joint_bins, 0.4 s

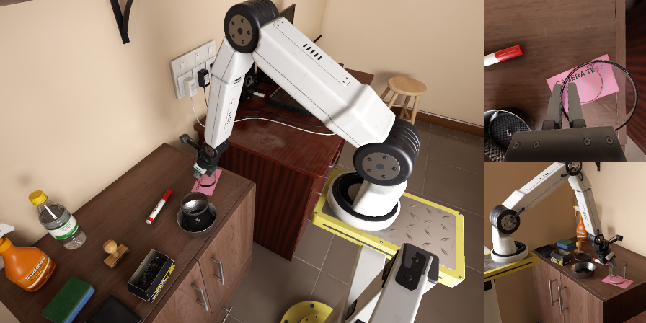R joints 4 56 110 1 -15 -6, 591 -30 72, 49 -3 -87, 3 -100 5, 7. Camera 152 409 701, 37 -62 -69, -86 -51 0

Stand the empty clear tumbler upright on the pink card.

128 129 127 126 128 130 159
